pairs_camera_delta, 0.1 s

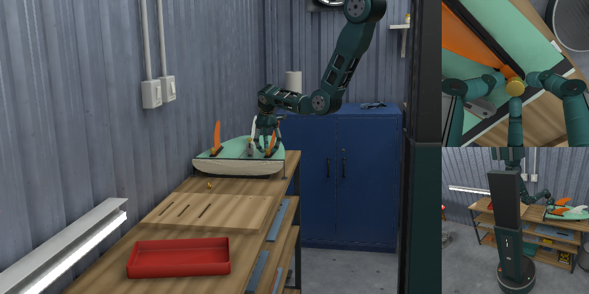R 191 6 2036, 4 98 22, 3 22 -98, 32, tips 0 -25 152, 21 12 153, -21 12 152. Base. Camera 587, -4 -97 -22

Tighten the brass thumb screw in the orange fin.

position x=+1 y=+0 z=+1 rotation rx=-0.4 ry=-20.0 rz=-4.5 grip=-8 thumb thumb_x=+0 thumb_y=+5 thumb_z=+0 index index_x=-4 index_y=-2 index_z=+0 middle middle_x=+3 middle_y=-2 middle_z=+0
